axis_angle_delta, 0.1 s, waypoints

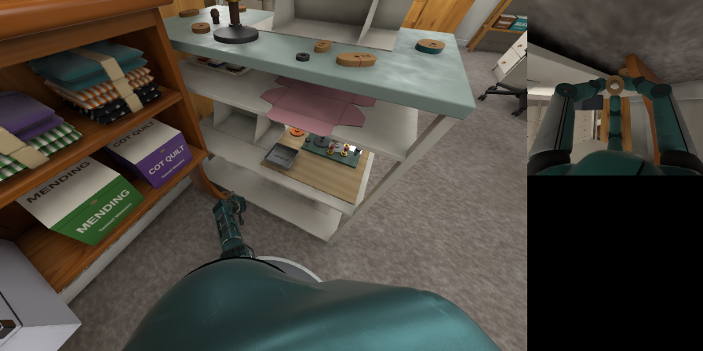R 607 -83 86, 69 -4 -72, 41 84 35, 23, tips 0 -22 152, 18 11 152, -14 8 150. Base. Head -24 52. Camera 99 -31 934, 56 -25 -79, -41 -91 0

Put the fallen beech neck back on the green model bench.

position: 0.0 0.0 1.2; rotation: 0.87 -0.12 0.48 0.4; gripper: 0.8; thumb: 0.0 0.5 -0.2; index: -0.6 -0.4 -0.2; middle: 0.1 0.0 0.0
base: 0.0 0.0 0.0
head: 0.2 0.0
